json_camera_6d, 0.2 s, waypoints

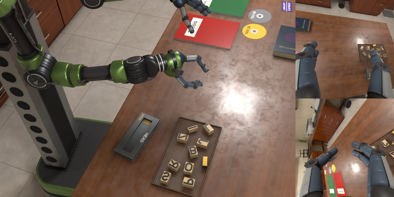R 186 -79 1373, 87 35 36, -45 86 23, 34, tips 0 -26 145, 12 25 146, -12 25 146. L 204 -310 1559, 65 74 20, -49 60 -63, 126, tips 0 75 145, 12 -74 147, -12 -74 147. Base. Camera 1359, -9 -64 -76
{"right": {"position": [0.186, -0.079, 1.373], "rotation": [0.230, 0.362, -0.903, -0.445, 0.864, 0.233], "gripper": 0.034, "thumb": [0.000, -0.026, 0.145], "index": [0.012, 0.025, 0.146], "middle": [-0.012, 0.025, 0.146]}, "left": {"position": [0.204, -0.310, 1.559], "rotation": [0.583, -0.304, -0.753, -0.493, 0.605, -0.626], "gripper": 0.126, "thumb": [0.000, 0.075, 0.145], "index": [0.012, -0.074, 0.147], "middle": [-0.012, -0.074, 0.147]}, "base": [0.000, 0.000, 0.000]}

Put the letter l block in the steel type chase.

{"right": {"position": [0.186, -0.082, 1.375], "rotation": [0.240, 0.359, -0.902, -0.454, 0.863, 0.223], "gripper": 0.034, "thumb": [0.000, -0.027, 0.145], "index": [0.012, 0.025, 0.146], "middle": [-0.012, 0.025, 0.146]}, "left": {"position": [0.204, -0.312, 1.561], "rotation": [0.587, -0.302, -0.751, -0.492, 0.604, -0.627], "gripper": 0.126, "thumb": [0.000, 0.075, 0.145], "index": [0.012, -0.074, 0.147], "middle": [-0.012, -0.074, 0.147]}, "base": [0.000, -0.004, 0.016]}
